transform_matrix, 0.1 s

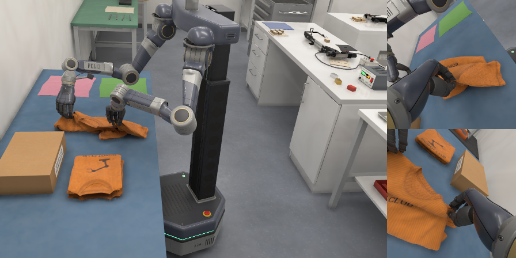R 589 -78 874, 0 0 -100, 37 93 0, 0, tips 13 46 120, 20 58 125, 4 59 125, -13 52 122, -28 54 109. L 389 68 878, 0 0 -100, 1 100 0, 0, tips 15 -46 121, 19 -59 126, 4 -55 124, -12 -52 122, -27 -54 109. Base. Camera 691 1473 1727, -38 -77 -52, -91 40 7
right matrix: -0.927 0.374 0.002 0.589 0.374 0.927 0.002 -0.078 -0.001 0.003 -1.000 0.874; gripper: 0.000; thumb: 0.013 0.046 0.120; index: 0.020 0.058 0.125; middle: 0.004 0.059 0.125; ring: -0.013 0.052 0.122; little: -0.028 0.054 0.109
left matrix: -1.000 0.008 0.001 0.389 0.008 1.000 -0.001 0.068 -0.001 -0.001 -1.000 0.878; gripper: 0.000; thumb: 0.015 -0.046 0.121; index: 0.019 -0.059 0.126; middle: 0.004 -0.055 0.124; ring: -0.012 -0.052 0.122; little: -0.027 -0.054 0.109
base: 0.000 0.000 0.000

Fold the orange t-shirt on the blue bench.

right matrix: -0.919 0.394 0.012 0.593 0.394 0.919 0.028 -0.074 0.000 0.030 -1.000 0.913; thumb: 0.020 0.074 0.103; index: 0.020 0.036 0.115; middle: 0.005 0.047 0.120; ring: -0.013 0.053 0.122
left matrix: -1.000 0.008 0.001 0.386 0.008 1.000 -0.030 0.063 -0.001 -0.030 -1.000 0.915; thumb: 0.020 -0.076 0.103; index: 0.020 -0.035 0.115; middle: 0.005 -0.047 0.120; ring: -0.012 -0.051 0.122; little: -0.027 -0.053 0.109
